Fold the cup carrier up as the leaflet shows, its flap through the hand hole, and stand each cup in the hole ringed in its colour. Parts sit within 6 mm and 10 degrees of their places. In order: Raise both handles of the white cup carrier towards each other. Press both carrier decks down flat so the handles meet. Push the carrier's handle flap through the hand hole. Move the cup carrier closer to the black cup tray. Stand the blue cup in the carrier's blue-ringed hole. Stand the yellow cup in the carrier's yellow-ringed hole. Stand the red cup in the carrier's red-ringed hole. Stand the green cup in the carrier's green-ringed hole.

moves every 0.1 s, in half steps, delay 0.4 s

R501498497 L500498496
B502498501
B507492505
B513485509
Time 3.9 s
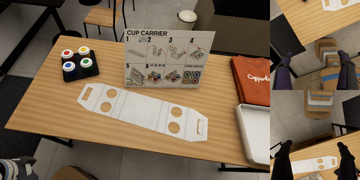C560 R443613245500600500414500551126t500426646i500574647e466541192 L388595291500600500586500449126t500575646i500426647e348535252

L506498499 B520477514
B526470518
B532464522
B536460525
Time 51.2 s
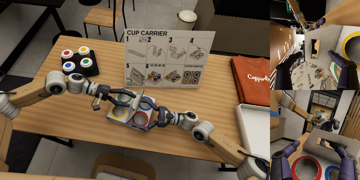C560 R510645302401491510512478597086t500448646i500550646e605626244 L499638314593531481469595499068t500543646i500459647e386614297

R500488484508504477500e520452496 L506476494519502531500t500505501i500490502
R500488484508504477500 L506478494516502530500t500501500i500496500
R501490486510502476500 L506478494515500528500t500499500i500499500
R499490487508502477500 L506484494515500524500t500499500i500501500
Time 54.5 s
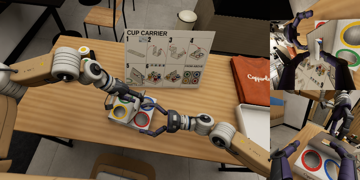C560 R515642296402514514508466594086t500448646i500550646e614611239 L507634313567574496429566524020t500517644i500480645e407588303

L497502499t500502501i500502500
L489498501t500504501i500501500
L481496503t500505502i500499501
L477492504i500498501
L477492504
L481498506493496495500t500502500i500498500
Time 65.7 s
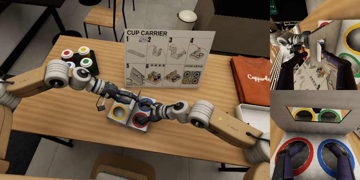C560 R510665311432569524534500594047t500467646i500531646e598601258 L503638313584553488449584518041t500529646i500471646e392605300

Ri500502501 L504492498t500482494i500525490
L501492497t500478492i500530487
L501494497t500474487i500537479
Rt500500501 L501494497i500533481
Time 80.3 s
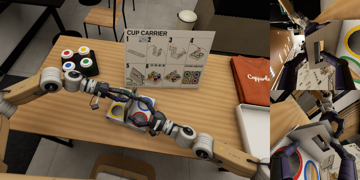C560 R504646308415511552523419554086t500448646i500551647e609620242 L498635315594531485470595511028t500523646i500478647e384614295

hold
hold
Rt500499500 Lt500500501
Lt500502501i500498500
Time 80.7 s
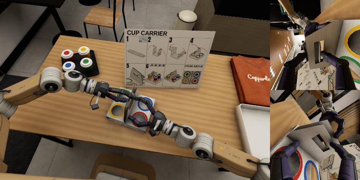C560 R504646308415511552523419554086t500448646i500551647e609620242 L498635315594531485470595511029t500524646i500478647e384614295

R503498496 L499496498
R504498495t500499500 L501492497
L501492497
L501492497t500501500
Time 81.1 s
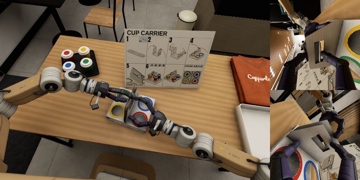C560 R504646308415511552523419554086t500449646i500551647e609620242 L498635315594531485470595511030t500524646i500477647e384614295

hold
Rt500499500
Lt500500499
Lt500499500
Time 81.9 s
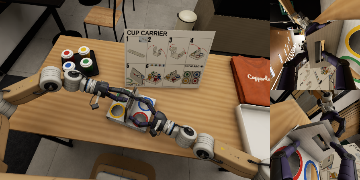C560 R505646307415511552523419554086t500449646i500551647e609620242 L498634315594531485470595511034t500526646i500475647e384614296

hold
R499498498
R499496498 L499498498
R499494498 Lt500497499i500504499
R499492498 L499500498i500505499
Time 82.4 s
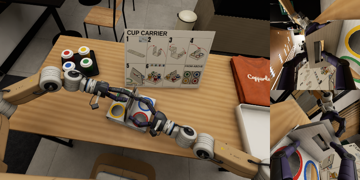C560 R505646307415511552523419554086t500449646i500551647e609620242 L498634315594531485470595511033t500525646i500475647e384614296

Rt500499501e498494505
Li500504499
Rt500501500 Lt500499500
hold
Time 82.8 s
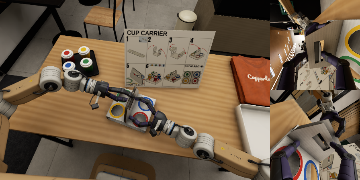C560 R505645308415511552523419554086t500448646i500551647e609620242 L498634315594531485470595511030t500523645i500476646e384614296

hold
R499498498 L503500496i500502500
R499500498 L504500495t500500501
L506502494t500501501i500501500
R501502497 L506502494t500500501i500502500
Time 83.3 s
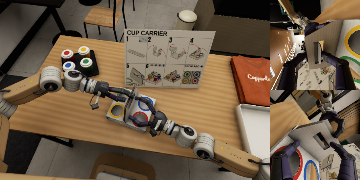C560 R505645308415510552523419554086t500449646i500551647e609619242 L498634315594531485470595511027t500522645i500478646e384614296

L504502495i500503499
Rt500499500 L503502496t500499500i500504499
Lt500501501i500503500
Rt500498500 Li500502500
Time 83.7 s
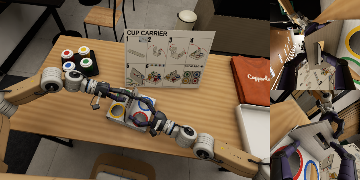C560 R505645308415511552523419554085t500449646i500551647e609619242 L499635315594531485470595511024t500520645i500479646e385614296

L501500497
hold
R499500498t500497499 Li500501500
hold
hold
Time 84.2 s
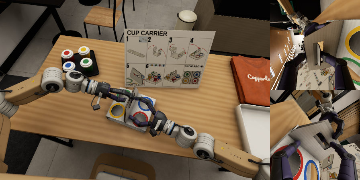C560 R505645308415511552523419554085t500449646i500551647e609619242 L500635315594531485470595511021t500518645i500480646e385615296

L499496498t500505501i500498500
Rt500497500 L499494498501500502500t500511501i500493500
L499492498t500514501i500489500
L499492498t500513501
L499492498t500512501
L501492497t500510500
L501492497t500509500e502490504
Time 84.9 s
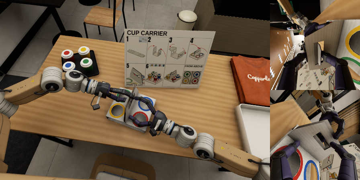C560 R505645308415511552523419554086t500448646i500551647e609619242 L499634315594532485469595511032t500523645i500474646e385614296

Lt500508501
L499494498
L495492498t500507501i500498500
L480494504
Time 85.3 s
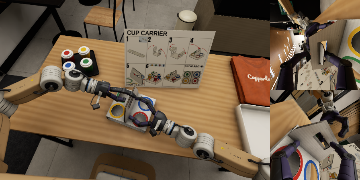C560 R505645308415511552523419554086t500448646i500551647e609619242 L500633315594532485469595511046t500532645i500469646e385613296

L465496510498500501500t500507500i500496500
Rt500499499 L462498509491498500500t500500501
L468502504483496498500t500499500i500495500
L480508497471494498500
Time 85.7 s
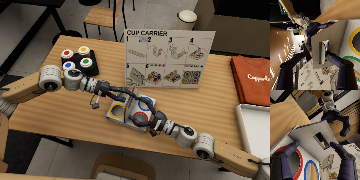C560 R505645308415511552523419554086t500448646i500551647e609619242 L498632315593532485469594511054t500538646i500468646e383612296

L491512491464494497500t500502499i500495500
L494512489460492497500
Rt500498500 L496512489461492499500t500505500i500494500
L496512489461492499500t500503500i500496500
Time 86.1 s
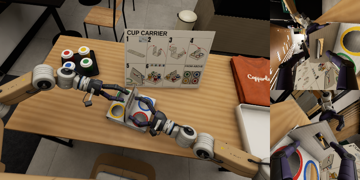C560 R505645308415511552523419554086t500449646i500551647e609619242 L491633317594530484470595498059t500539646i500463646e379613293

L496514489460492497500t500505500i500494500
Rt500499500 L499512489466492496500i500496500
L503512489473492497500t500505500i500495500
L510510490484494495500i500496500
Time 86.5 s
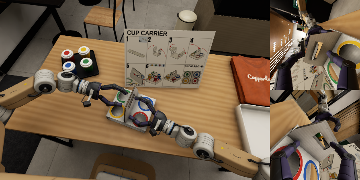C560 R505645308415511552523419554086t500448646i500551647e609619242 L490636315596523481472591468068t500543646i500458646e378619291

L515510490492494493500t500505500i500495500
L519512489498494492500i500496500
L519512489499496494500
L512506493
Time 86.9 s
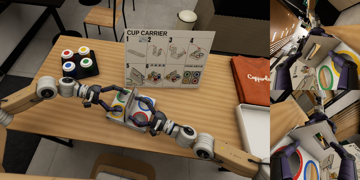C560 R505645308415511552523419554086t500448646i500551647e609619242 L491639313597516482477583449078t500548646i500453646e377624288

hold
hold
R499500498502500499500t500499500 L504504498504498495500
Ri500501500 L506508499508498493500t500501500i500500501
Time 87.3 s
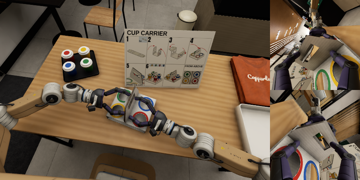C560 R505645308415511552523419554086t500448646i500551647e609619242 L494642312598512485482583446087t500551646i500448646e379628287

R498502501502500499500 L507510496
R498502501504498498500t500498500 L509508495503500501500t500501500
R498500501t500497500 L508508493502502504500t500502500
R499500503i500501500 L509506495500502504500t500503500
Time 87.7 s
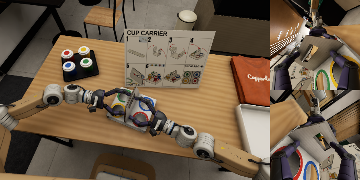C560 R505645308415511552522419554086t500448646i500551647e609619242 L495643312599509487485584449089t500552646i500446646e379630287

R499500503502500499500t500497500 L509506495500502504500i500504500
R498500501503500496500 L508506493t500504500
R498500501 L506506494501502502500i500503500
Lt500505500i500504500
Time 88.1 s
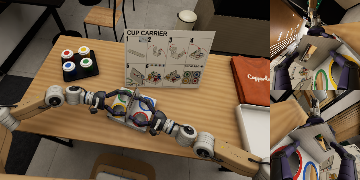C560 R505645308415512551521418554088t500447646i500552647e609618243 L496644311598511486483585450089t500551646i500446647e380630287

Ri500502500
hold
Lt500506500i500504501
hold
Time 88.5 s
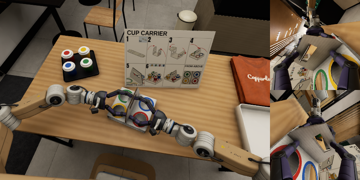C560 R505646308415513551520418554088t500447646i500552646e609618243 L496645311598512485482585450089t500551646i500446646e381630288

Lt500506499
R499494498498500501500i500503501 L502500495496502502500t500507499i500505501
R500492496496502502500 L498498496492504502500
R502490495496504500500i500503500 L495496498488504502500
R502492495496504500500t500501500 L493494499488504502500i500502501e502488508
R502494495i500499500 Li500498500
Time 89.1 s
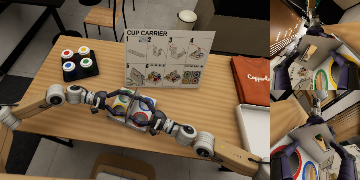C560 R505646308415513551520418554088t500446646i500551646e609618243 L496645311598512485482584450089t500552647i500446646e381630288

R501496497498500501500 Li500497500
Rt500501500 Lt500500499i500497499
Ri500499500 Lt500499500
Lt500498500
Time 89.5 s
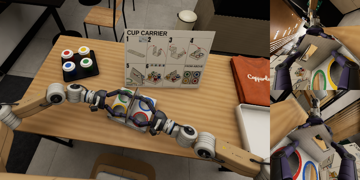C560 R505645308416514553522420556092t500446646i500554647e610618242 L495645311597512481479580443091t500557646i500450647e381628289

Lt500497501
Lt500497500
hold
R501498497
R503500496
hold
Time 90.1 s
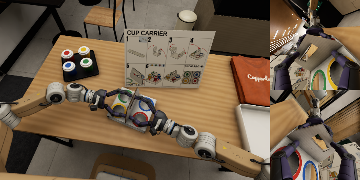C560 R505644308416514553522421557090t500447646i500553647e610618242 L495645311597512481479580443090t500554646i500447646e381628289

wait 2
R496498500 L503498496
R491500500502500499500 L509500495501502502500
R491500500 L511502494
R491500500 L509500495
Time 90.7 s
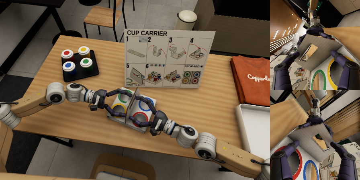C560 R506645308416514552522421557090t500447646i500553647e610618242 L495645311597512481479580443090t500554646i500447646e381628289

L507500492
Ri500498500 Lt500500501i500501501
Lt500500501
Ri500497500 L508498493i500502501
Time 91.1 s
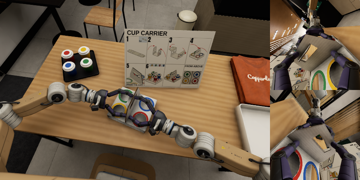C560 R505645308416514553522420556091t500447646i500555646e609619243 L497645311597513481478580444091t500554645i500446646e382628289

R493494499t500499500 L508494493
R493476499i500496501 L508478493i500503501
R493456499 L509458491
R496444493 L511444487502500499500
R504444486502496499500e512458498 L520444478502498499500
R520454471500490500500e524460478 L535456460500492500500i500502501
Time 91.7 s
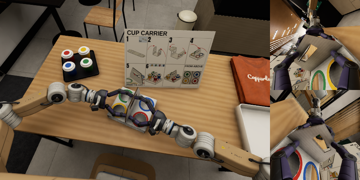C560 R505644308416514553522420556091t500446646i500554646e609618243 L497644311597513481478580444091t500554646i500446646e382628289

R535468456500486500500t500501500i500497501e530472459 L549468444500488500500
R543478445500482500500e535478444 L558478432500486500500
R544484444500482500500t500502501e528480446 L558486432500486500500t500498500
R537488450500484500500t500502501 L551488440500488500500
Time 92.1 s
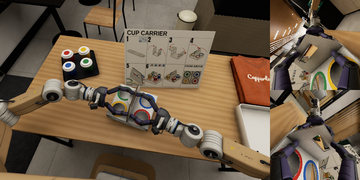C560 R508634305415514551521420557091t500445646i500553646e613610239 L499634308598513484480580443091t500555646i500447646e381626290

R522490465500488500500i500497501 L538492457500492500500
R507494480 L523494471
R495494491t500503500
R489496497501498497500
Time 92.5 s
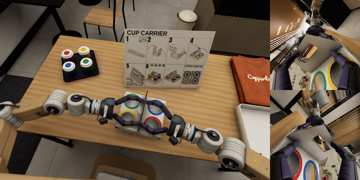C560 R518631294410513541515420558091t500446646i500553646e621606226 L510631296599513496487580442091t500554646i500447647e386630290

Lt500498500
L506496494500500500500
Lt500498500
hold
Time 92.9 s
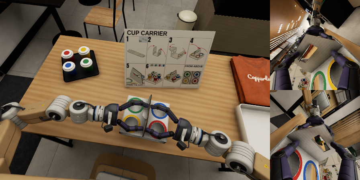C560 R521630291409513539513420559090t500446646i500553646e622605223 L512630293599513498488580441091t500554646i500447647e388632290

R490496499500498500500 Lt500497501
hold
Ri500496501 B501501502
Rt500503501 B501503503
Li500503501 B501505504
B500506505
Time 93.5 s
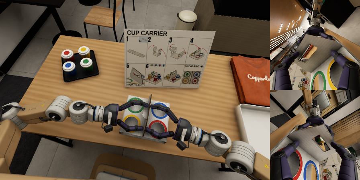C560 R521630291409513539513420559090t500447646i500553646e622605223 L512630293599513498488580441091t500554646i500446647e388632290

B500507506
Ri500495501 B501508506
Rt500502500 B501509507
Li500504501 B501510508
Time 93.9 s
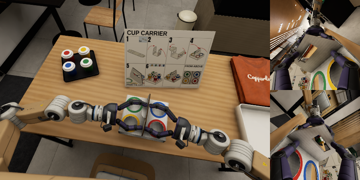C560 R519630292408513538513420559090t500447646i500554647e620605225 L510630294599513499489580441091t500554646i500446647e385632290

B501511508
B501510508
L506498494 B500510508
B500509507
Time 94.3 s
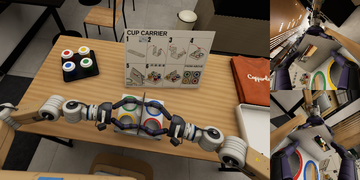C560 R514630294408513536511420559090t500447646i500553647e616605230 L505630296599513501490580441091t500554646i500446647e380632289

Ri500494501 B501509507
Lt500497500 B501508506
Li500504500 B500506505
B500505504
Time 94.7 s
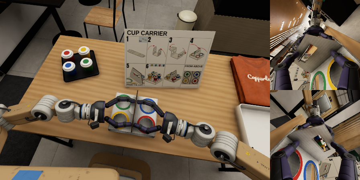C560 R507630296407513534510420559090t500447646i500553647e611605234 L498630297599513503491580441091t500554646i500446647e374632288

Li500505500 B500503502
Lt500497500
Rt500503500 Li500505501 B500501501
B501502502
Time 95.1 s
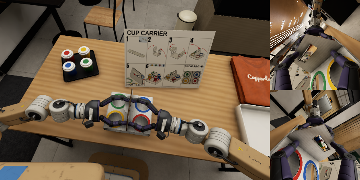C560 R503630297406513532509420560090t500446646i500553647e608605237 L494630298599513505493580440091t500554646i500446647e370632287

B501504503
Rt500504501 B500505504
B500506505
B501508506
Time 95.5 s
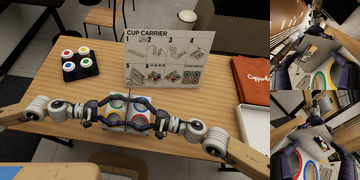C560 R502630298406513532509420559090t500446646i500553647e607605237 L493630299599513505493580440091t500554646i500447646e369632287

B501509507
B501510507
Li500505502 B501510508
Lt500496501 B501510508
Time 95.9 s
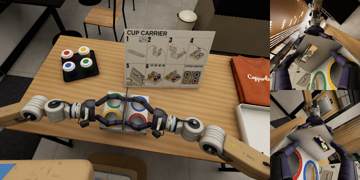C560 R498630298406513531508420560090t500446646i500553647e604605240 L489630299599513507493580440091t500554646i500447646e365632286

B500510508
Rt500504500 B500510508
Li500506501 B501509507
Li500504500 B501509506
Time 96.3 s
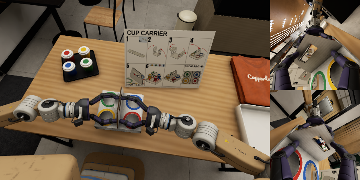C560 R492630300405513528507420560090t500446646i500553647e599605244 L483630301599513509495580440091t500554646i500447647e359632284

Rt500504500 Lt500494500i500508500 B501507505
Lt500490500i500513500 B500506505
B500504504
Rt500504500 Lt500495500i500510500 B500503502
